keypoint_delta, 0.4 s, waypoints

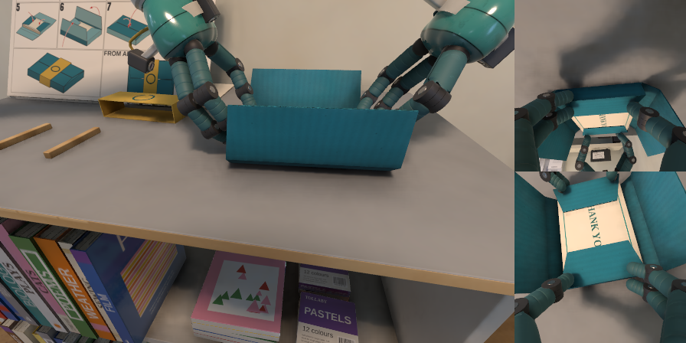R 140 104 280, -52 85 6, 23 7 97, 65, tips 0 -42 141, 12 40 142, -12 40 142. L -20 104 302, 53 85 -7, 24 -7 97, 65, tips 0 42 141, 12 -41 142, -12 -41 142. Base. Head 11 32. Camera 191, 0 52 85, 100 0 0

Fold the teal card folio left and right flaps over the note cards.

R482494502528517491531515500t500500500i500501500m500501500 L518494499473517506469514497t500500500m500500500 B500500500
